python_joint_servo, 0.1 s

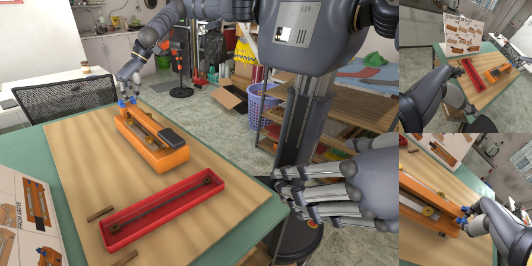R joints 84 80 -100 116 52 -49 53, 505 -367 130, 2 0 -100, 100 -3 2, 0, tips 14 37 124, 16 59 124, 7 45 63, -10 43 56, -22 42 51. L joints 34 50 -7 87 102 -89 20, 514 299 256, -35 -74 -57, -93 31 18, 96, tips 15 12 123, 21 -106 124, 4 -106 125, -13 -107 122, -28 -104 102. Torso joints 728. Base. Camera 766 372 441, -51 -67 -54, -78 63 -3
right.servo_j([1.474, 1.389, -1.747, 2.021, 0.905, -0.863, 0.934])
right.gripper.move(0.000)
right.move_thumb(0.014, 0.037, 0.124)
right.move_index(0.016, 0.059, 0.124)
right.move_middle(0.007, 0.045, 0.063)
right.move_ring(-0.010, 0.043, 0.056)
right.move_little(-0.022, 0.042, 0.051)
left.servo_j([0.602, 0.881, -0.126, 1.511, 1.780, -1.550, 0.353])
left.gripper.move(0.096)
left.move_thumb(0.015, 0.012, 0.123)
left.move_index(0.021, -0.106, 0.124)
left.move_middle(0.004, -0.106, 0.125)
left.move_ring(-0.013, -0.107, 0.122)
left.move_little(-0.028, -0.104, 0.102)
torso.move(0.728)
base.move(0.000, 0.000, 0.000)

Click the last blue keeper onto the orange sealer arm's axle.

right.servo_j([1.472, 1.385, -1.747, 2.017, 0.917, -0.869, 0.925])
right.move_thumb(0.020, 0.070, 0.107)
right.move_index(0.023, 0.028, 0.108)
right.move_ring(-0.010, 0.044, 0.056)
right.move_little(-0.021, 0.041, 0.051)
left.servo_j([0.609, 0.879, -0.130, 1.507, 1.778, -1.552, 0.354])
